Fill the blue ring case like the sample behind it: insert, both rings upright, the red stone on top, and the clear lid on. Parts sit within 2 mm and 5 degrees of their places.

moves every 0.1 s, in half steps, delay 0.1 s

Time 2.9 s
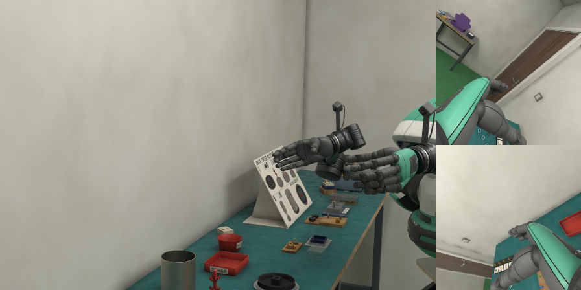C510 R555578642449512415418524552096t515488623i521606624m504606625r487607622l472604602e601604744 L571563536402513513513499599096t515512623i521394624m504394625r487393622l472396602e655630525

hold
hold
hold
Rm500497500
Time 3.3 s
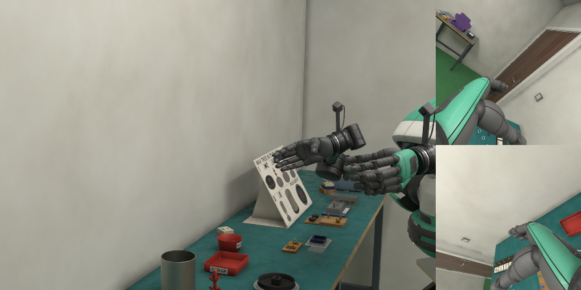C510 R555578641449512415418524552096t515488623i521606624m504606625r487607622l472604602e601604743 L571563536402513513513499599096t515512623i521394624m504394625r487393622l472396602e655630524

Ri498500500m500480498r500487501l500497502
Ri496500500m501453483r500460494l502476507
Ri495500500m502445459r502440468l506444494
Rm502462455r503451451l507440465
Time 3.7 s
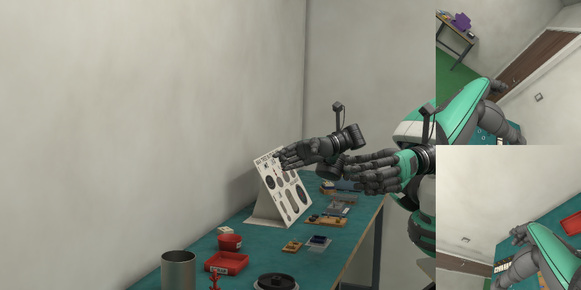C510 R555578641449512415418524552084t515488623i518605624m505569615r487576619l473587609e601604743 L571564535402513513513499599096t515512623i521394624m504394625r487393622l472396602e655630524

Ri498500500m501486469r503477455l504464454
Rl501493468
Rm500500496r500500492l500501486
Rr500501497l501501495
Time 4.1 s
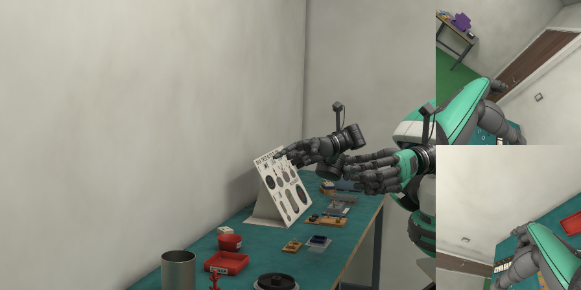C510 R555578641449512415418524552072t515488623i515605624m506544575r490540568l478539564e601604743 L571563535402513513513499599096t515512623i521394624m504394625r487393622l472396602e655630524

R500500500
R502502496500498498500r500500499
R503508492498494494500
R505512486497490490500e504496506
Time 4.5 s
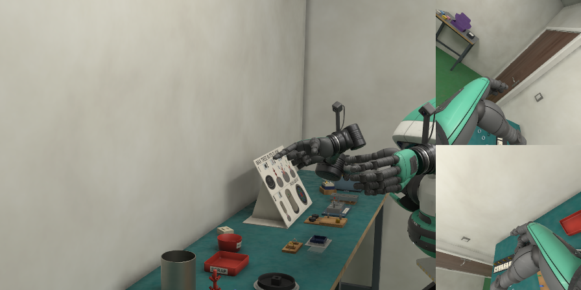C510 R555578641450513414418524551072t515488623i515606624m506544575r490540566l479539560e601604743 L571563535402513513513499599096t515512623i521394624m504394625r487393622l472396602e655630524

R507518482495488486500e504494504
R511520479493484484500e505496508
R516522475491480479500e505498508
R520524473490478473500e505496508
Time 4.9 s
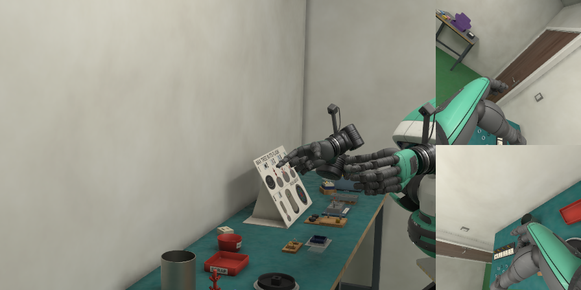C510 R557582636460514409416535542072t515488623i515606624m506544574r490540566l479539560e601604744 L571563535402513513513499599096t515512623i521394624m504394625r487393622l472396602e655630524

R524522470486476469500e505496508
R528520468480474465500e507496511
R532514468476474462500e509496513
R534508472473474458500e509496511
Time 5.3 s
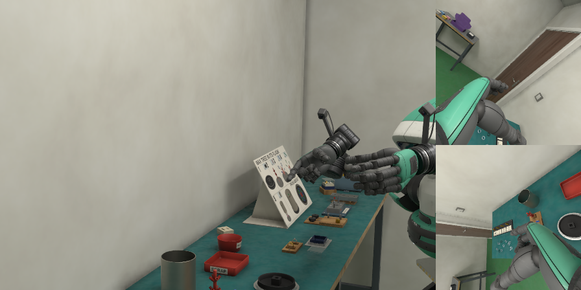C510 R563587630479509403422558522072t515488623i515606624m506544574r490540566l479539560e602603746 L571564535402513513513499599096t515512623i521394624m504394625r487393622l472396602e655630524

R536496474467474454500e511494515
R536486476461474449500e511496515
R531472482457478447500e511498515
R525456490452482445500e513494515
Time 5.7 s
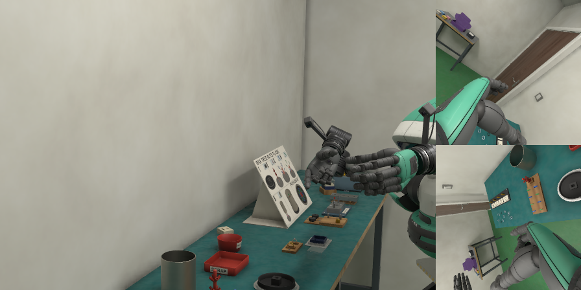C510 R571584624496488401445583492072t515488623i515606624m506544574r490540566l479539560e604602748 L571563535402513513513499599096t515512623i521394624m504394625r487393622l472396602e655630524

R514444497446486440500e513494515
R497432508442490436500e513492513
R481424521438496436500e513496513
R460420533436502434500e515498517
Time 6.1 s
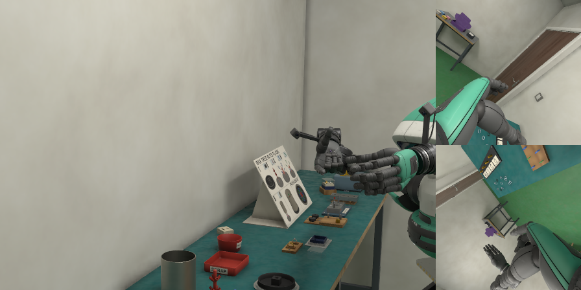C510 R572571625491454412486588455072t515488623i515606624m506544574r490540566l479539560e607601751 L571563535402513513513499599096t515512623i521394624m504394625r487393622l472396602e655630524

R441422546434508431500e513500515
R422426563433514429500e515496515
R407440578431518429500e515498515
R392456593433524429500
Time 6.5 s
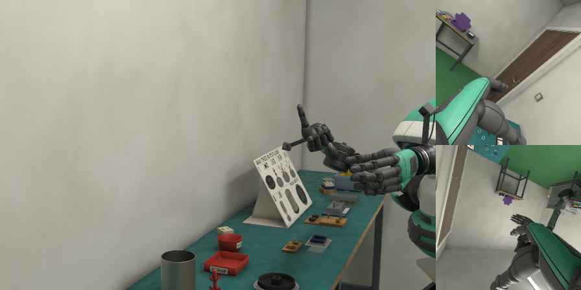C510 R557554637456432442518557420072t515488623i515606624m506544574r490540566l479539560e610600755 L571564535402513513513499599096t515512623i521394624m504394625r487393622l472396602e655630524

R383478604435530427500
R382498614435532425500e517496515
R386524621439536426500e515498513
R395546625443538426500e515498513
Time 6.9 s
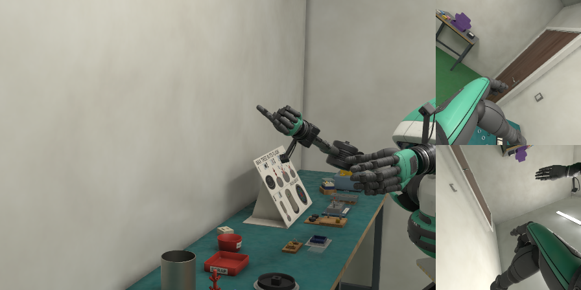C510 R531552660415450486514504401072t515488623i515606624m506544574r490540566l479539560e613599758 L571563535402513513513499599096t515512623i521394624m504394625r487393622l472396602e655630524

R409570624447538426500e515500513
R426586619449538428500
R444596613453538429500
R465606602459538429500
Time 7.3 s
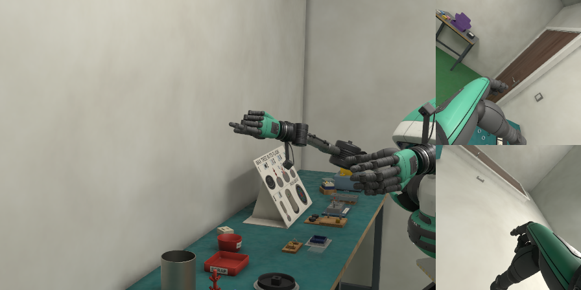C510 R513569687402500522479469407072t515488623i515606624m506544574r490540566l479539560e617599761 L570563536402513513513499599096t515512623i521394624m504394625r487393622l472396602e655630524

R484608591463536431500
R501608578466532436500
R514602567468528438500e515496511
R524592556472526442500e513494509
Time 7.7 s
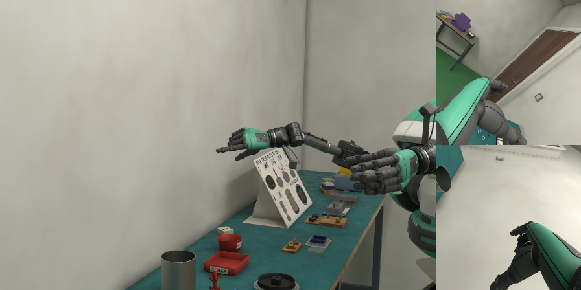C510 R512596708426556537439467428072t515488623i515606624m506544574r490540566l479539560e620599764 L571564535402513513513499599096t515512623i521394624m504394625r487393622l472396602e655630524

R533580544476524446500e508494505
R538574535479520451500e506502504
R540562527481516455500e510498507
R539552521483514461500e510498507
